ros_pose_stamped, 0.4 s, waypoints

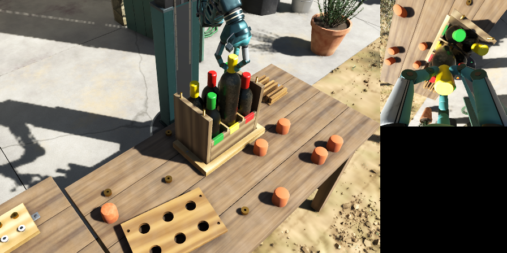R 507 -244 398, 0 -1 -100, -100 -3 0, 26, tips 0 -19 152, 19 11 151, -19 11 151. Base. Camera 1115 -932 1037, -54 44 -72, 64 77 0
pose: {position: {x: 0.5071, y: -0.2442, z: 0.3977}, orientation: {x: 0.717, y: -0.697, z: 0.004, w: 0.002}}
gripper: {position: 0.0258}
thumb: {thumb_x: 0.0000, thumb_y: -0.0195, thumb_z: 0.1517}
index: {index_x: 0.0191, index_y: 0.0110, index_z: 0.1508}
middle: {middle_x: -0.0190, middle_y: 0.0110, middle_z: 0.1509}
base: {forward: 0.0000, left: 0.0000, turn_left: 0.000}

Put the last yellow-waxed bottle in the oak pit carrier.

pose: {position: {x: 0.5030, y: -0.2441, z: 0.3491}, orientation: {x: 0.717, y: -0.697, z: 0.003, w: -0.002}}
gripper: {position: 0.0111}
thumb: {thumb_x: 0.0000, thumb_y: 0.0035, thumb_z: 0.1387}
index: {index_x: -0.0039, index_y: -0.0070, index_z: 0.1347}
middle: {middle_x: 0.0060, middle_y: -0.0090, middle_z: 0.1319}
